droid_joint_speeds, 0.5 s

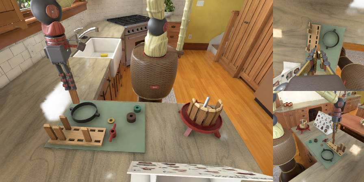R joints 39 20 25 77 0 56 42, 553 -414 307, 1 -2 -100, -99 -15 -1, 10. Torso joints 413. Base. Camera 1028 -127 653, -79 -1 -62, -2 100 1

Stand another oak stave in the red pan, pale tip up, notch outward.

[-0.36, -0.47, 0.13, 0.49, 0.00, -0.15, -0.44, 1.00, 0.000, 0.000, 0.000, 0.000]
